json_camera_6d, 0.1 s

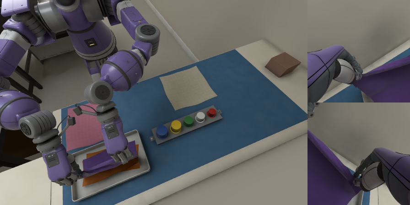R -275 255 522, 14 64 76, 34 69 -64, 0, tips 17 42 123, 22 57 126, 4 55 126, -12 50 121. L -113 174 503, 14 64 76, -34 -69 64, 0, tips 14 -53 121, 21 -64 125, 4 -65 124, -12 -62 122. Base. Camera 674, -9 -53 -84
{"right": {"position": [-0.275, 0.255, 0.522], "rotation": [0.931, -0.345, 0.120, 0.337, 0.689, -0.642], "gripper": 0.000, "thumb": [0.017, 0.042, 0.123], "index": [0.022, 0.057, 0.126], "middle": [0.004, 0.055, 0.126], "ring": [-0.012, 0.050, 0.121]}, "left": {"position": [-0.113, 0.174, 0.503], "rotation": [-0.931, 0.346, -0.114, -0.335, -0.690, 0.641], "gripper": 0.000, "thumb": [0.014, -0.053, 0.121], "index": [0.021, -0.064, 0.125], "middle": [0.004, -0.065, 0.124], "ring": [-0.012, -0.062, 0.122]}, "base": [0.000, 0.000, 0.000]}

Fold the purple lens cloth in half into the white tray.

{"right": {"position": [-0.269, 0.275, 0.529], "rotation": [0.931, -0.344, 0.120, 0.336, 0.687, -0.644], "gripper": 0.000, "thumb": [0.018, 0.062, 0.114], "index": [0.020, 0.043, 0.119], "middle": [0.004, 0.047, 0.122], "ring": [-0.012, 0.050, 0.121]}, "left": {"position": [-0.106, 0.194, 0.510], "rotation": [-0.931, 0.347, -0.115, -0.336, -0.687, 0.644], "gripper": 0.000, "thumb": [0.017, -0.060, 0.118], "index": [0.020, -0.056, 0.123], "middle": [0.004, -0.065, 0.123], "ring": [-0.012, -0.062, 0.122]}, "base": [0.000, 0.000, 0.000]}
